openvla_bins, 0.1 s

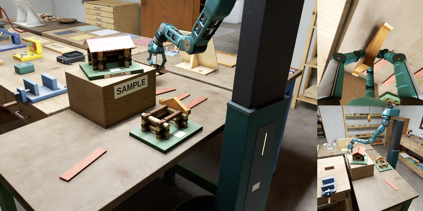R -14 -215 1681, -1 90 44, 77 29 -57, 24, tips 0 -22 153, 17 10 151, -16 9 151. Base. Camera 648, 1 -90 -44

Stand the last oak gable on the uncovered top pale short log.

131 115 111 127 122 125 16 128 128 128 128 128 128 128 128 128 128 128 128
